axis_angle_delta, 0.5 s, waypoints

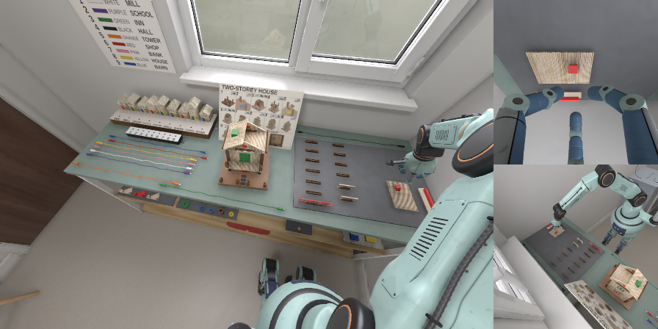R 512 -379 870, 2 -40 -91, 88 -42 21, 38, tips 0 -26 147, 23 13 147, -24 14 147. Base. Camera 43 224 1478, 53 11 -84, 21 -98 0

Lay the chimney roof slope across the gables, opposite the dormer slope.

position: -0.2 -0.1 -5.5; rotation: -0.92 0.09 0.37 0.4; gripper: 3.8; thumb: 0.0 0.0 0.0; index: 0.0 0.0 0.0; middle: 0.0 0.0 0.0
base: 0.0 0.0 0.0
